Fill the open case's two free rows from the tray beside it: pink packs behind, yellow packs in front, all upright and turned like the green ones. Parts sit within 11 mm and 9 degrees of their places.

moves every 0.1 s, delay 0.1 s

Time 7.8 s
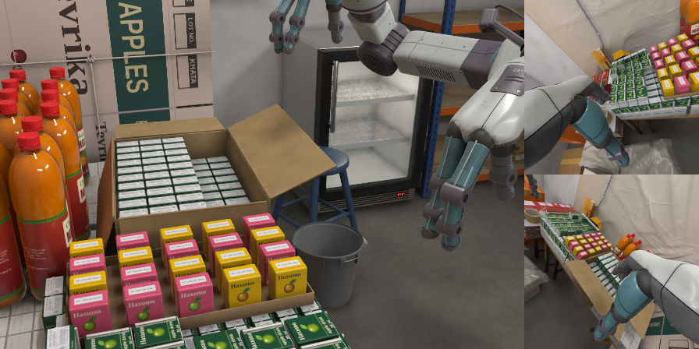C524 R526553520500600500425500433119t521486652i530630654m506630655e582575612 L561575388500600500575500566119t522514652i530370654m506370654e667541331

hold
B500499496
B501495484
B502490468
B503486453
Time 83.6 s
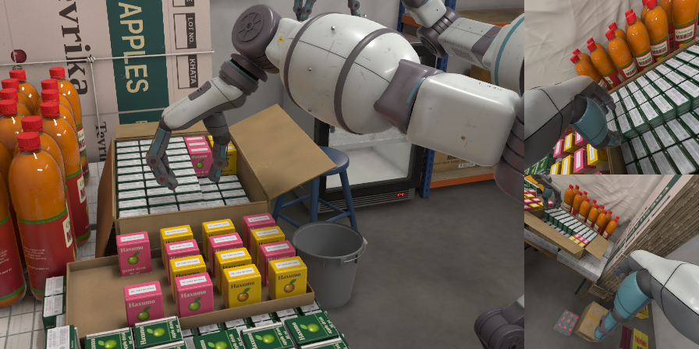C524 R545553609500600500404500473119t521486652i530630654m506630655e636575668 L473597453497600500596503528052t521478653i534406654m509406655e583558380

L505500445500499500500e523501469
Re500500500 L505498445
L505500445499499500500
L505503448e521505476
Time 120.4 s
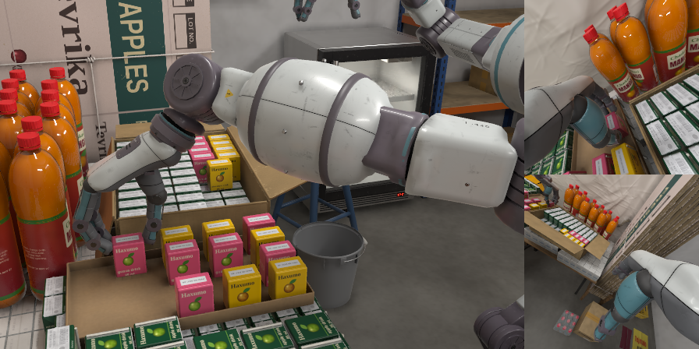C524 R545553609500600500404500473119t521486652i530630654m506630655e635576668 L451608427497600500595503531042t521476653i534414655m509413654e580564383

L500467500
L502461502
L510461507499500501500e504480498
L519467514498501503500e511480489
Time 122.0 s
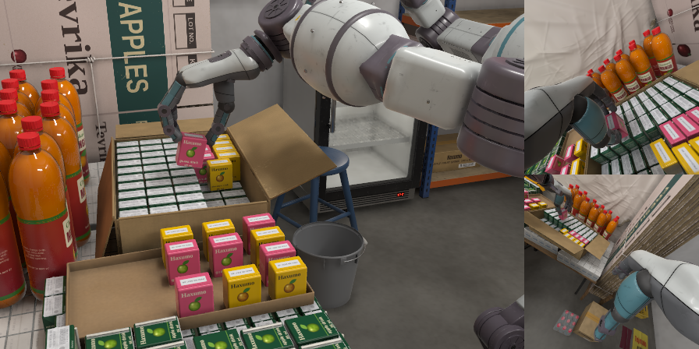C524 R545553609500600500404500473119t521486652i530630654m506630655e635576668 L470588488472596493592529526042t521476654i534414655m509413654e572552401

L504503535499501504500
L503504525499501503500
L501505512
hold
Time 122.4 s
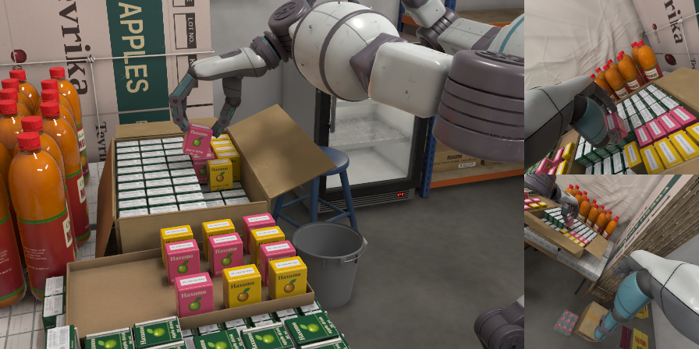C524 R545553609500600500404500473119t521486652i530630654m506630655e635575668 L471589500468594492591533524042t521476654i534414655m509413654e569553409

hold
hold
hold
L500499501
hold
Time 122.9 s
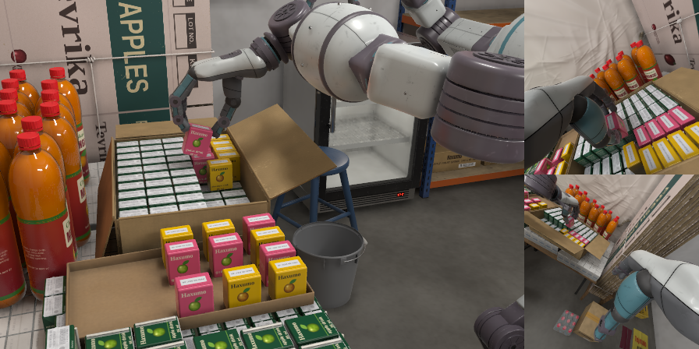C524 R545553609500600500404500473119t521486652i530630654m506630655e635575668 L471589500468594492591533524042t521476654i534414655m509413654e569553409

L500499501
L500499501
hold
hold
L500509500502500501500
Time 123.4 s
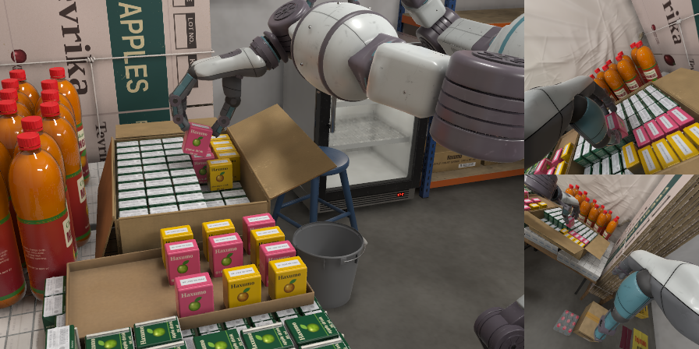C524 R545553609500600500404500473119t521486652i530630654m506630655e635575668 L471589500468594492591533524042t521476654i534414655m509413654e569552409

L500518500503500501500
L503516500e500509496
L508506501e501500497
L513500503501500496500e501497498
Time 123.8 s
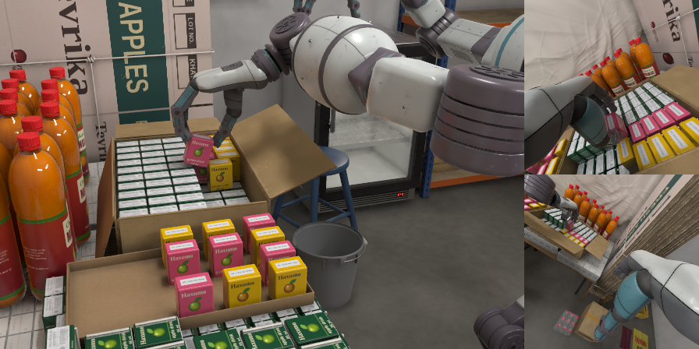C524 R544553609500600500404500473119t521486652i530630654m506630655e635576668 L472595500467594495591533525042t521476654i534414655m509413654e569556408

L513499504502500492500e500497501
L503502501503500487500
L491503498504500484500
L487511497505500484500
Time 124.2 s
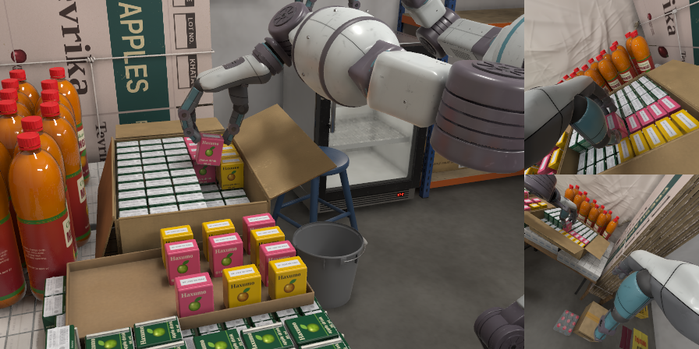C524 R545553609500600500404500473119t521486652i530630654m506630655e635576668 L475595501484599499595516526042t521476654i534414655m509413654e568556410

L490516498504500488500
L494518500502500493500t502490498i499505498
L497516503e498505505
L498509503e499502503
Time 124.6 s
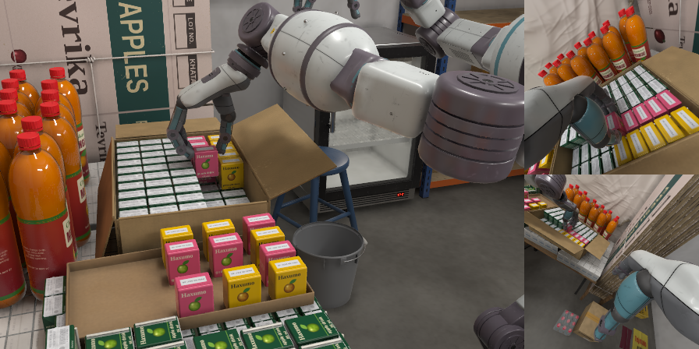C524 R545553609500600500404500473119t521486652i530630654m506630655e635576668 L472603501497600503596502526042t521476653i534414654m509413654e567560413

L499502501e499500502
hold
hold
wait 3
L500500500
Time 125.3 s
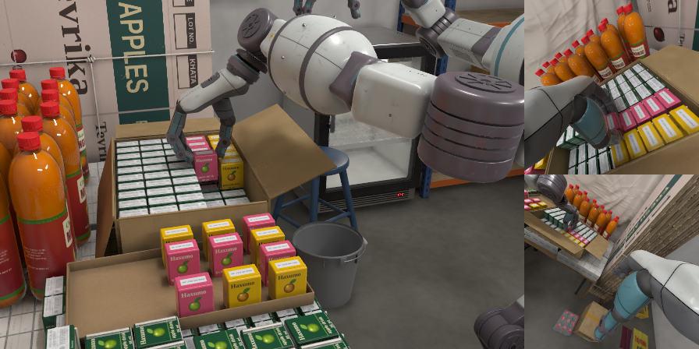C524 R545553609500600500404500473119t521486652i530630654m506630655e635576668 L472604501496600502596503526042t521476653i533414654m509413654e567560413

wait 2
L500500500t500495500i500503500m500502500
Lt499500500i500500501m500501500
Lt500501500i500499500m500499500
hold
Lt501500500i500499500m500499500
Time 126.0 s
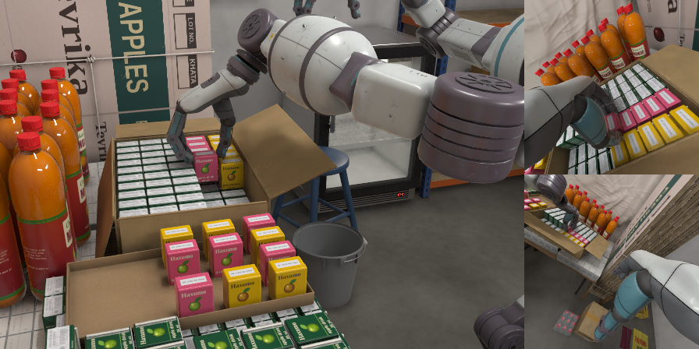C524 R545553609500600500404500473119t521486652i530630654m506630655e635576668 L472604501496600502596503527045t521478653i534412655m509412655e567560413

Lt500501500i500498500m500499500
Lt500502500i500495500m500494500
Lt500501500i500495500
hold
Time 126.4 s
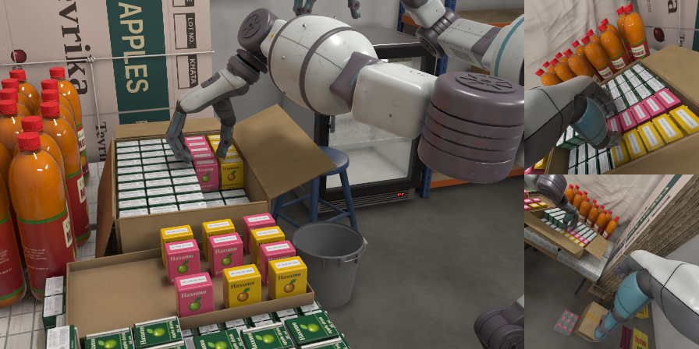C524 R545553609500600500404500473119t521486652i530630654m506630655e635576668 L472604501496600503596503527051t521479653i534408655m510407655e567560413

Lt500499500
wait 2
L500496500
L500490500
L500486493
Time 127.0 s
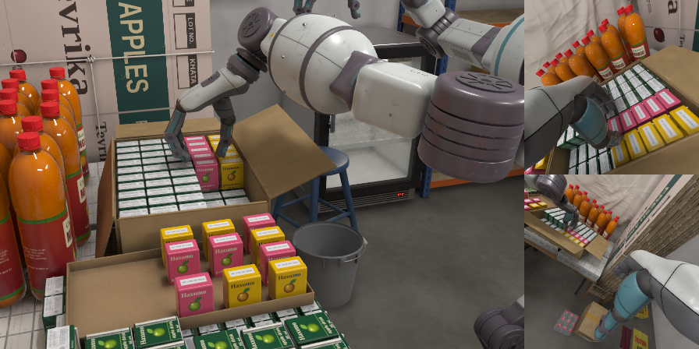C524 R545553609500600500404500473119t521486652i530630654m506630655e635576668 L472603501496600503596503527051t521478653i534407655m510406655e567560413

L500485481
L499489466500499499500
L498495453e512498468
L498499447499499500500e514498465
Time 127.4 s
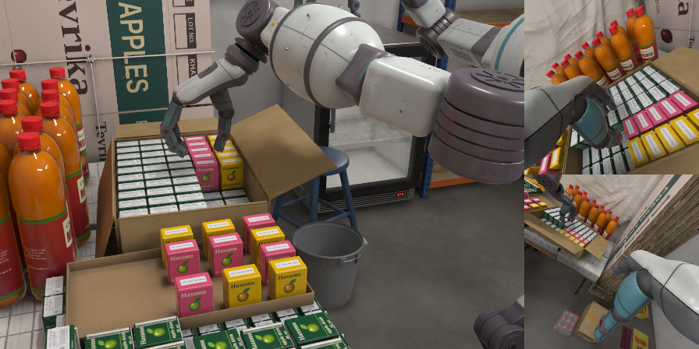C524 R545553609500600500404500473119t521486652i530630654m506630655e635576668 L471597488497600502596503527051t521478653i534407655m510406655e570558404

L499499446499499500500e516500464
L499500447e517502465
L499501447499499499500e517501468
L498500446e518502469
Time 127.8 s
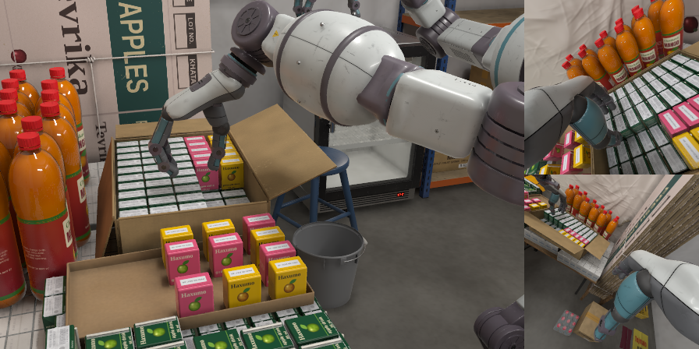C524 R545553609500600500404500473119t521486652i530630654m506630655e635575668 L471597465497600501596503529051t521478653i534407655m510406655e577558389

L498500446499499500500e518504470
L498501447e518503472
L498502451500499500500e517504475
L499505460e513505481
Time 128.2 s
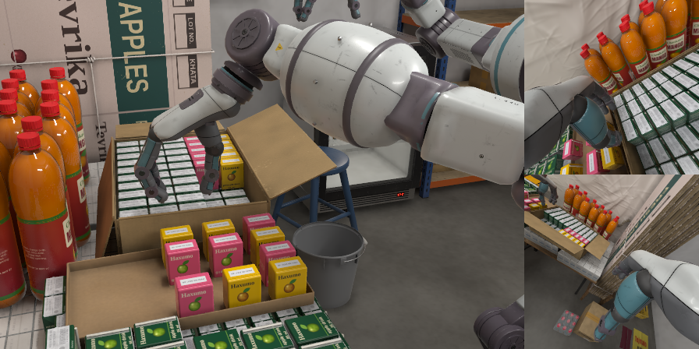C524 R545553609500600500404500473119t521486652i530630654m506630655e635576668 L470597444497600500596503529051t521478653i534407655m509406655e583559379

L499510472499499500500e511505486
L499508484
L500505494
hold
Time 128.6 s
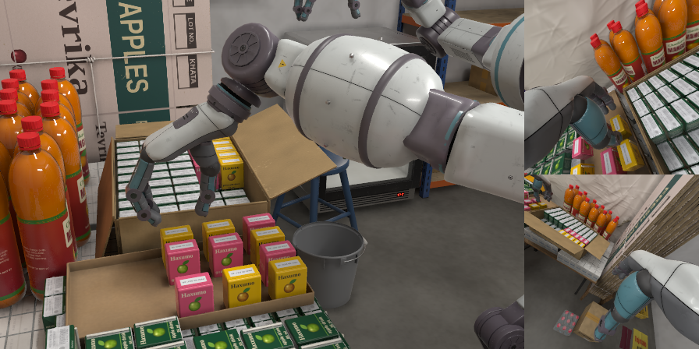C524 R545553609500600500404500473119t521486652i530630654m506630655e635575668 L470601434497600499595503530051t521478653i534407655m509406655e588562372

hold
hold
L495507499
L492514497
L493517498500500499500
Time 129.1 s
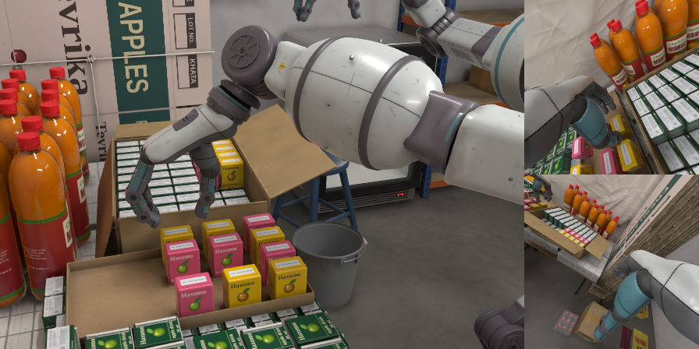C524 R545553609500600500404500473119t521486652i530630654m506630655e635575668 L468602433497600499595503530051t521478653i534407655m509406655e587563373

L497514499
L498509500
L497507499
L497504499
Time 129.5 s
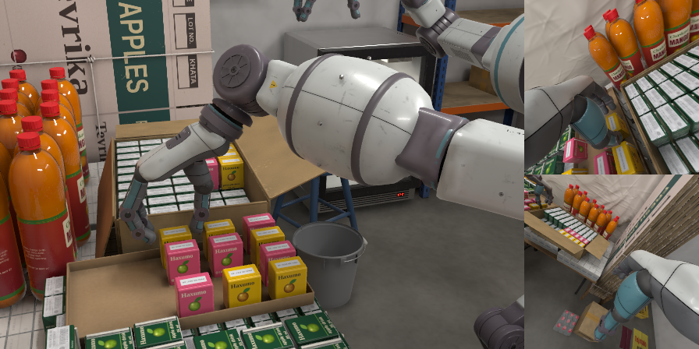C524 R545553609500600500404500473119t521486652i530630654m506630655e635575668 L467608433498600499595503530052t521478653i534407655m509406655e587566374

L498502499
hold
hold
Li500502500m500502500
Li500506500m500505500
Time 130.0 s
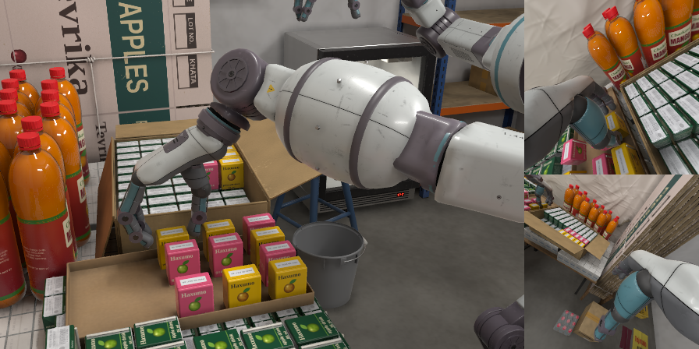C524 R545553609500600500404500473119t521486652i530630654m506630655e635575668 L466608432497600499595503530051t521478653i534407655m509406655e586566374

Lm500505500
Li500506500m500505500
Li500506500m500505500
Li500501500m500505500
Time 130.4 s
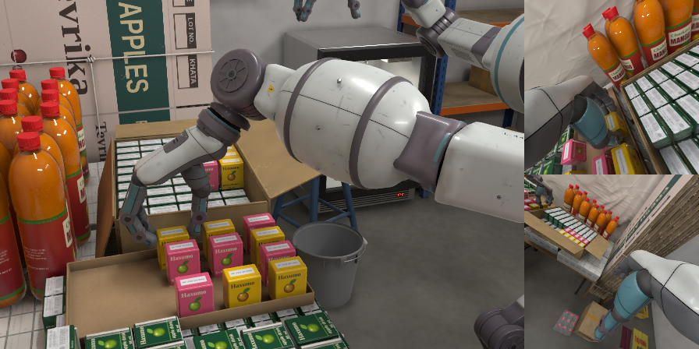C524 R545553609500600500404500473119t521486652i530630654m506630655e635575668 L466608432497600499595503530045t521478653i534413655m509412655e586566374

Lm500505500
Lt501495499i500503499m500501499
Lt501491499i499506499m499502499
Lt501488499i499507499m499503499
Lm499504499
Lm500505499
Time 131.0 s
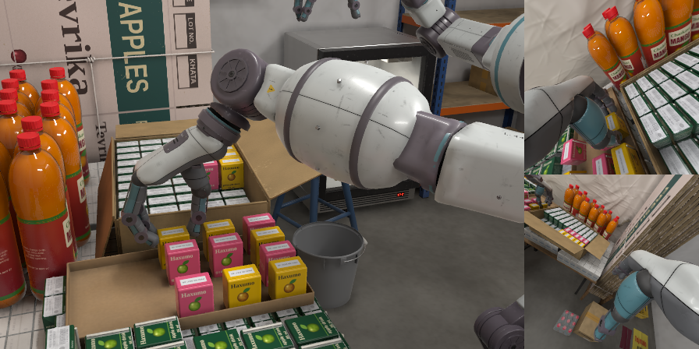C524 R545553609500600500404500473119t521486652i530630654m506630655e635575668 L466608432497600499595503530042t521477653i534415655m509415655e586566374

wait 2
L500490500
L500480500e500488501
L500468500e501482501
L501462502e500480503
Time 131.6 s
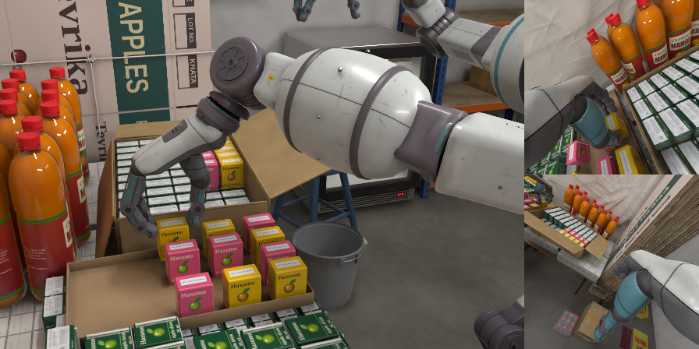C524 R545553609500600500404500473119t521486652i530630654m506630655e635575668 L466601432497600499595503530042t521477653i533415655m509415655e586562374

L503462512
L505469523
L509482535500501500500
L511492544e491491515
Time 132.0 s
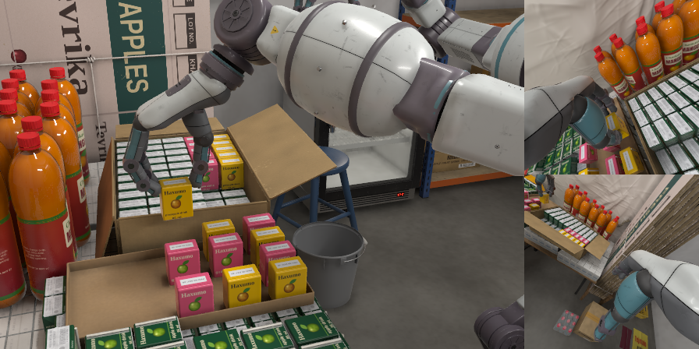C524 R545553609500600500404500473119t521486652i530630654m506630655e635575668 L468588439497600500595503530042t521477653i533415655m509415655e585556377

L512498547500502500500
L512499548
L513501547500501499500
L512500548500501499500e487495523
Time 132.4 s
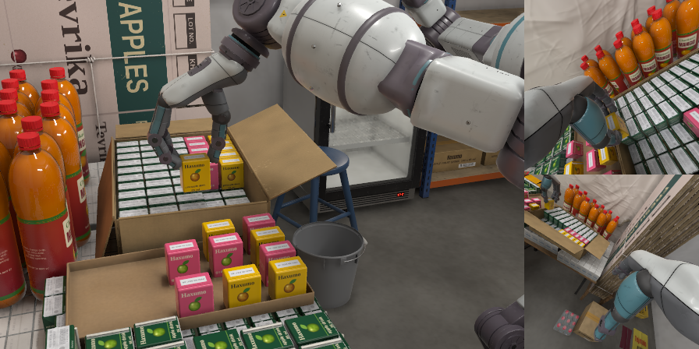C524 R545553609500600500404500473119t521486652i530630654m506630655e636575668 L473587460497600500596503528042t521477653i533415655m509415655e581554384

L512500548e487493525
L512500547500501500500e488496524
L512499544500502500500t500489498e489497523
L511503540e490499522
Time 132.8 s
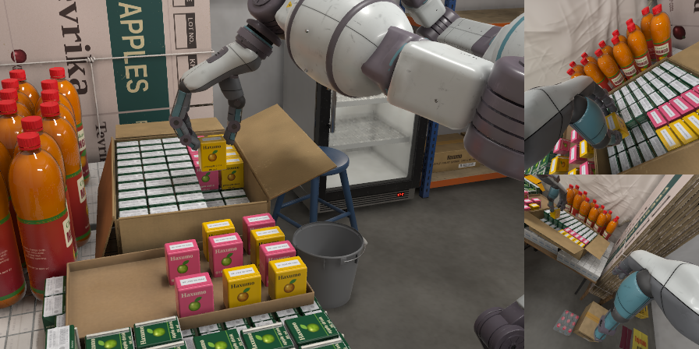C524 R545553609500600500404500473119t521486652i530630654m506630655e635575668 L479588480497600500596503527042t521477653i533415655m509415655e575552395

L508505531e492500518
L505507521e495500512
L503506510e497502506
L501501503501501500500
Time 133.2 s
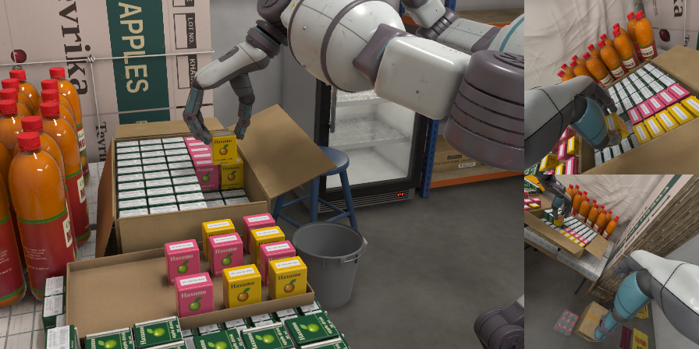C524 R545553609500600500404500473119t521486652i530630654m506630655e635576668 L482590492498600499597502526042t521477653i534415655m509415655e571552403

hold
hold
L500512500
L500524500500499500500
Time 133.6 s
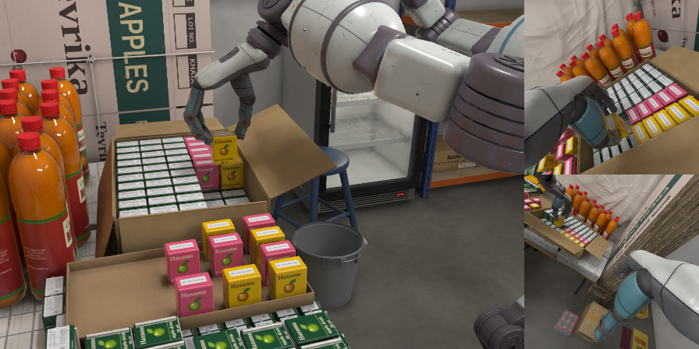C524 R545553609500600500404500473119t521486652i530630654m506630655e635576668 L482592492498600500597502525042t521477653i534415655m509415655e571553402

L499529499
L500526500e499511499
L500520502e500507499
L500512505
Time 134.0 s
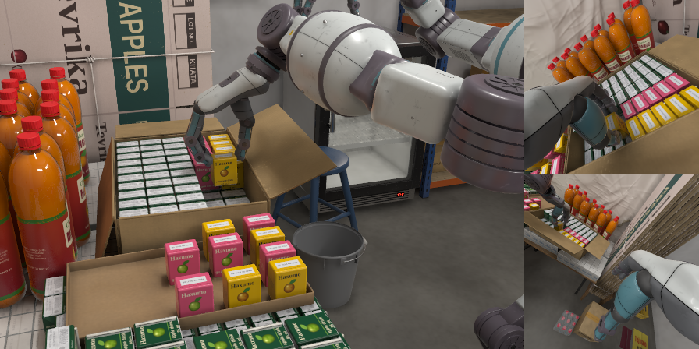C524 R544553609500600500404500473119t521486652i530630654m506630655e635576668 L482602492498600500597502526042t521477653i534415655m509415655e571558402

L500506504
hold
hold
hold
L500500500t501492499i500505499m500503499
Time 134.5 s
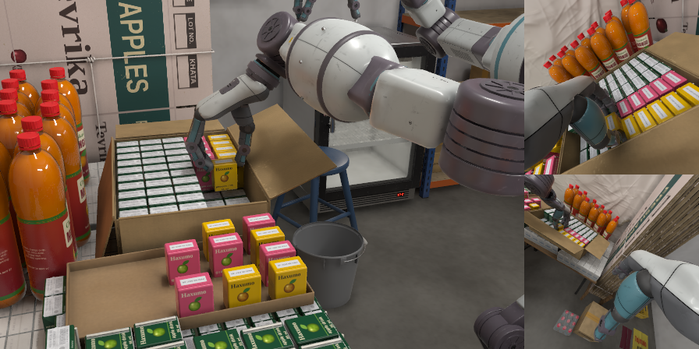C524 R545553609500600500404500473119t521486652i530630654m506630655e635575668 L481605493498600500597502526042t520477653i534415655m509415655e570560403

Lt500497500i500502500m500501500
Lt500501500i500499500m500499500
L500499500
Li500499500m500499500
Lt500501500i500499500m500499500
Lt500503500i500497500m500497500
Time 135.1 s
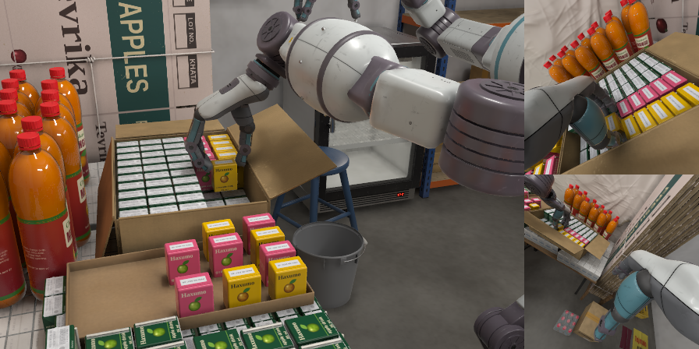C524 R545553609500600500404500473119t521486652i530630654m506630655e635575668 L481605493498600500597502526045t520479653i534414655m509413655e570560403

Li500492500m500492500
Lt501501500
Lt501499500m500496499
Lt501497500i500499499
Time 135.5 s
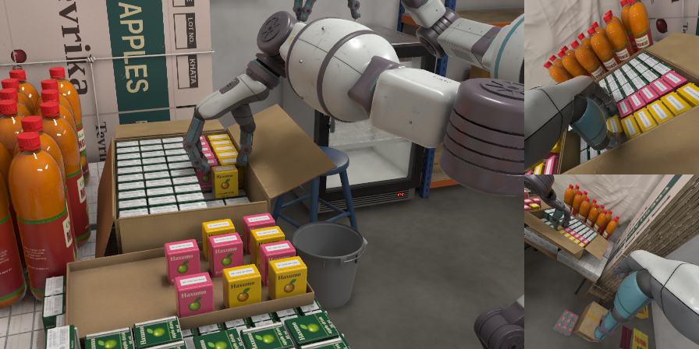C524 R545553609500600500404500473119t521486652i530630654m506630655e635575668 L481604493498600500597502526054t520481653i534407655m509406655e570560403

hold
L500499500
L500493500t500499500
L500487498
L500484488
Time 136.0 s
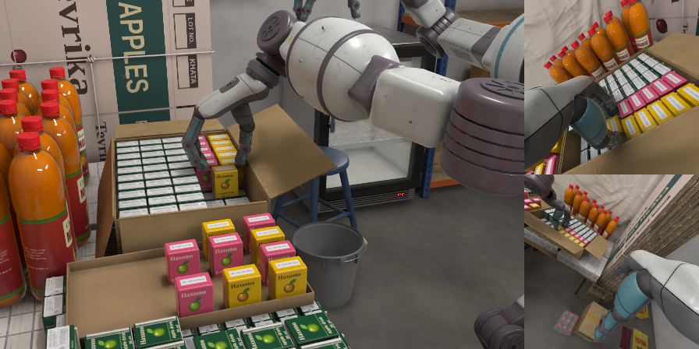C524 R545553609500600500404500473119t521486652i530630654m506630655e635575668 L481603493498600500597502526052t521478653i534406654m509406654e570559403

L500484475
L499489460e514495471
L499495449500499500500e517498466
L499499445e520501463
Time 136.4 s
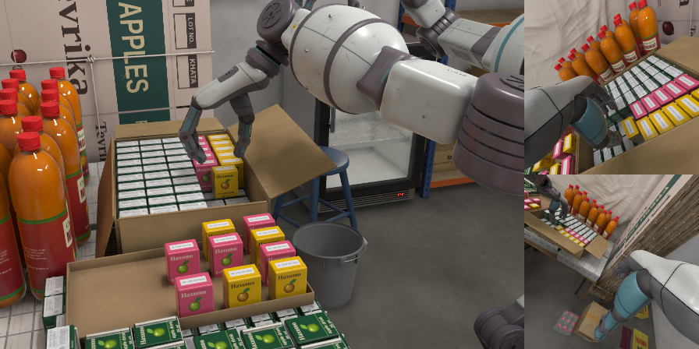C524 R545553609500600500404500473119t521486652i530630654m506630655e635576668 L481597481497600500596503526052t521478653i534406654m509406654e576557391

L499499445500499500500e521503464
L499501445e522505465
L499500446500499500500e522503468
L499500446e523504469
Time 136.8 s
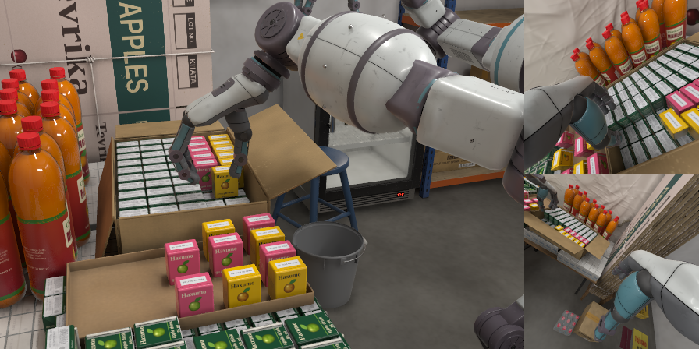C524 R545553609500600500404500473119t521486652i530630654m506630655e635576668 L481597459497600500596503527052t521478653i534406654m509406654e583558380

L499500445500499500500e523504471
L500501445e523504473
L499499446500499500500e523503475
L499500446e521503478
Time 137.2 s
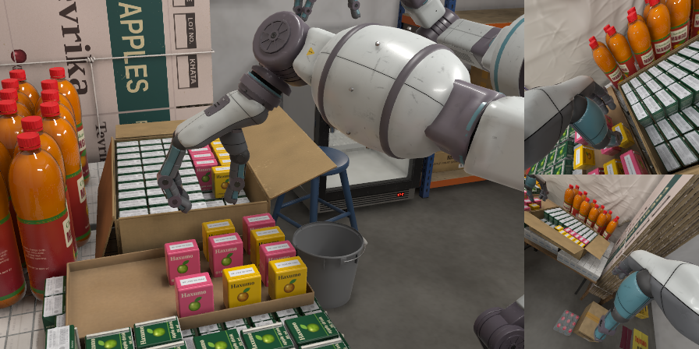C524 R545553609500600500404500473119t521486652i530630654m506630655e635576668 L480597433497600500596503528052t521478653i534406654m509406654e595560364

L499501446500499500500e521504479
L499501448e522503480
L499503453
L500506465499499500500
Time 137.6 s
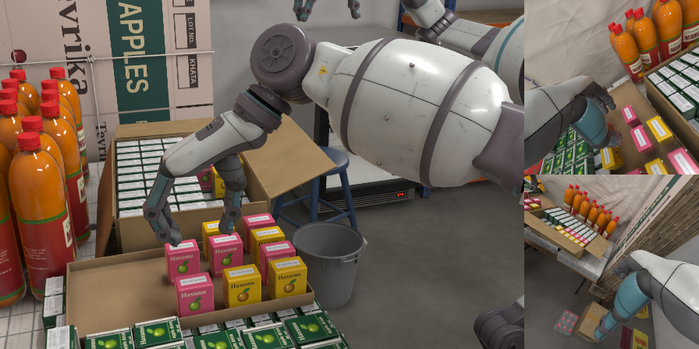C524 R545553609500600500404500473119t521486652i530630654m506630655e635575668 L480597410497600500596503529052t521478653i534406654m509406654e604562356

L500511478
L500508490
L500503497
hold
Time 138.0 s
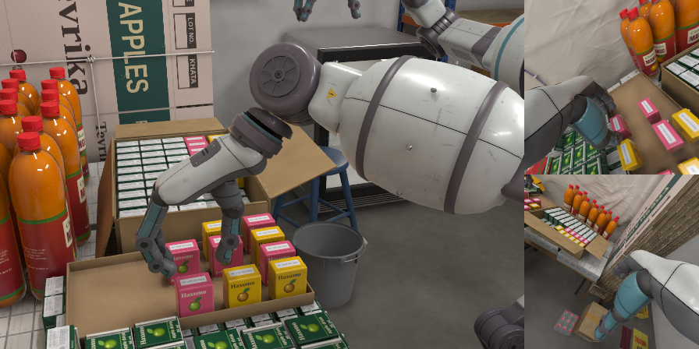C524 R545553609500600500404500473119t521486652i530630654m506630655e635575668 L480601401498600499595503530052t521478653i534406654m509406654e606564354

hold
L496507499
L492515498
L493517498
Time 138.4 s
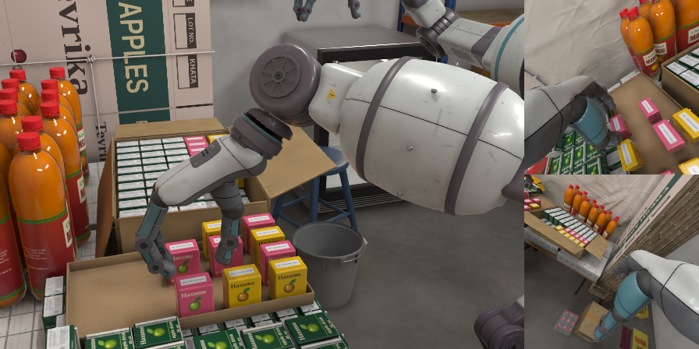C524 R545553609500600500404500473119t521486652i530630654m506630655e635575668 L479601401497600499595503530052t521478653i534406654m509406654e606564354

L497513499e500503500
L498510499500500501500
L497506499
L497505499
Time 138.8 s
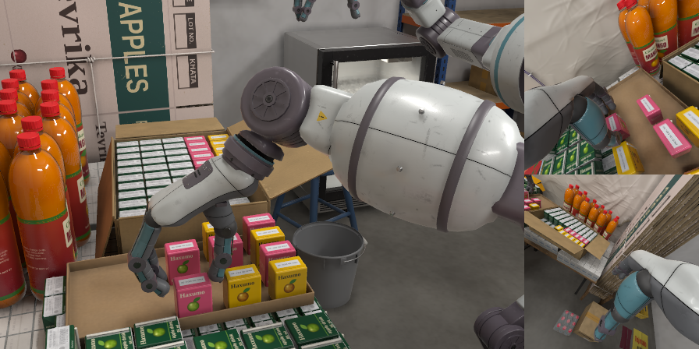C524 R545553609500600500404500473119t521486652i530630654m506630655e635575668 L477608400497600499595503530052t521479653i534406654m509406654e605567355

hold
hold
Lt500499500
hold
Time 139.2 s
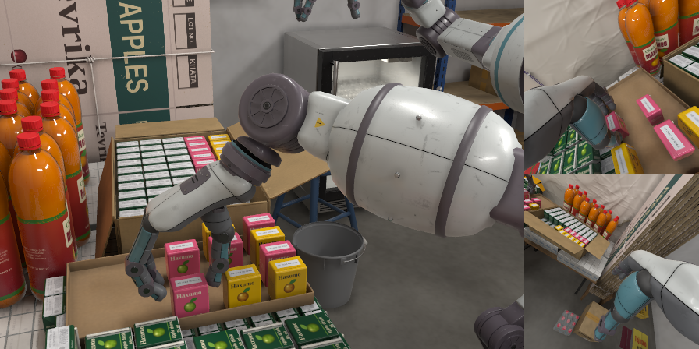C524 R545553609500600500404500473119t521486652i530630654m506630655e635575668 L476608400497600499595503530052t521479653i534406654m509406654e605567355

hold
Lt500496500i500503500m500503500
Lt500495500i500504500m500505500
Lt500501500i500504500
Lt500502500i500504500m500505500
Li500504500m500505500
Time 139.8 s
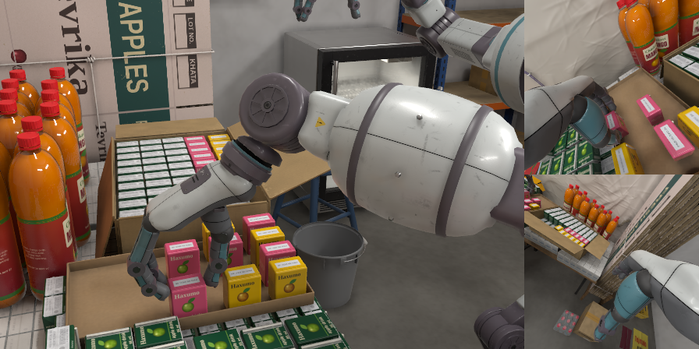C524 R545553609500600500404500473119t521486652i530630654m506630655e635575668 L477608400497600499595503530046t521477653i534410654m509410654e605567355

Li500504500m500505500
Li500501500m500499500
Lt500495499m500500499
Lt501491499i499501500m500502499
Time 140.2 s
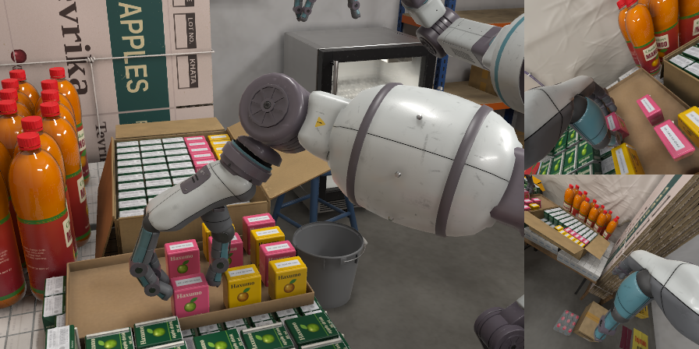C524 R545553609500600500404500473119t521486652i530630654m506630655e635575668 L476608400497600499595503530046t521478653i534413654m509413654e605567355

Lt501489499i499503500m500505499
Li499504499
Lt500491499i500506499m499506499
hold
